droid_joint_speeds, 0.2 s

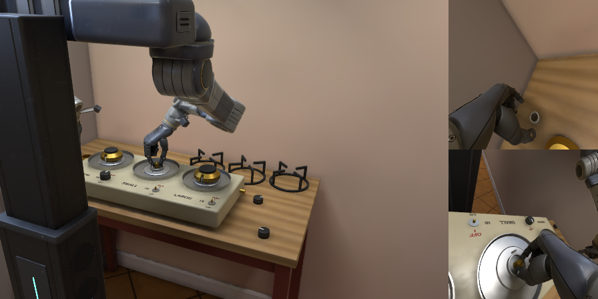R joints -4 60 -73 45 94 -79 -92, 446 93 111, 1 -1 -100, -67 74 -1, 6, tips 15 32 125, 15 62 126, 6 43 74, -10 40 66, -22 39 59. L joints 61 60 -87 46 34 -45 56, 561 567 66, 0 0 -100, -64 -77 0, 39, tips 15 -9 124, 15 -84 126, 6 -44 74, -10 -40 66, -22 -40 59. Torso joints 694. Base. Camera -564 -544 637, 87 32 -37, 36 -93 3

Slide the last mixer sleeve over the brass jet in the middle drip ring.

[0.82, -0.40, -0.30, 1.22, -0.66, 1.09, 2.06, 1.00, 0.005, 0.030, -0.015, 0.010, -0.062, -0.019, 0.000, 0.000, -0.010, 0.000, 0.001, -0.007, 0.000, 0.000, 0.000, -0.01, -0.01, 0.00, -0.03, 0.00, 0.03, -0.01, 0.59, 0.000, 0.000, 0.000, 0.000, 0.000, 0.000, 0.000, 0.000, 0.000, 0.000, 0.000, 0.000, 0.000, 0.000, 0.000, 0.008, 0.000, 0.000, 0.00]
